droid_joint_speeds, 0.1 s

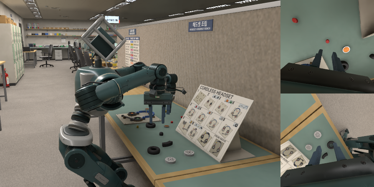R joints 77 120 -55 130 -69 104 -56, 198 -452 182, 0 0 -100, -94 35 0, 39. L joints 99 12 -100 84 -78 85 37, 461 2 74, -5 2 -100, -56 -83 1, 32. Torso joints 272. Base. Camera -196 -1419 517, 31 93 -21, 95 -31 0

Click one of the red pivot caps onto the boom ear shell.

[0.00, 0.00, -0.02, -0.01, -0.01, -0.01, -0.02, 0.64, -0.15, -0.10, -0.13, -0.12, -0.21, -0.20, 0.20, 0.71, 0.000, 0.000, 0.000, 0.00]
